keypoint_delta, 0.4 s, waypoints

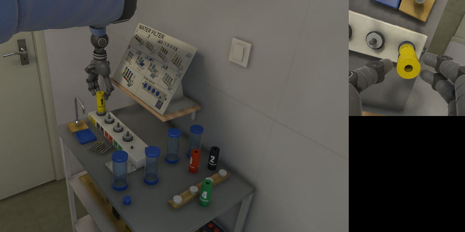R -298 653 1274, -2 100 3, -79 -3 61, 46, tips 0 -35 176, 15 34 178, -15 34 178. Base. Camera 814, 4 51 86, 100 -8 0

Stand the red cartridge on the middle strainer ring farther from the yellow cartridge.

R502478498504500497497500502t500499500i500501500m500502500 B500500500
